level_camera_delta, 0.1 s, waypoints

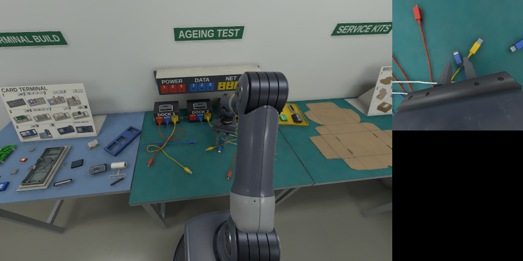R 130 614 481, -9 94 -34, -96 0 26, 29. Base. Head -6 47. Camera 654, 0 73 68, 100 0 0

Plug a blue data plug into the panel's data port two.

R500524494500500500500 B500500500 E503497
